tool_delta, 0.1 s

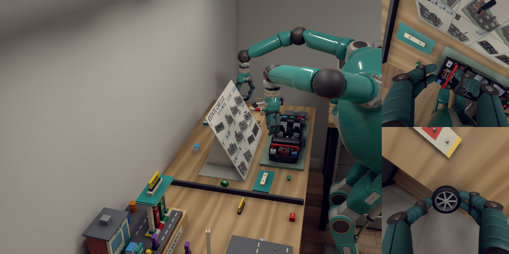R 255 848 2007, 0 100 -1, -92 0 -40, 49, tips 0 -33 145, 12 33 147, -12 34 147. L 279 716 1349, 0 100 0, -10 0 99, 34, tips 0 26 145, 12 -25 146, -12 -25 147. Base. Camera 1688, -3 46 89, 100 6 0

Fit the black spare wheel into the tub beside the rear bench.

R500500493500500500485t500527491i500477494m500476494 L500500500500500500501t500500500i500500500m500500500 B500500500
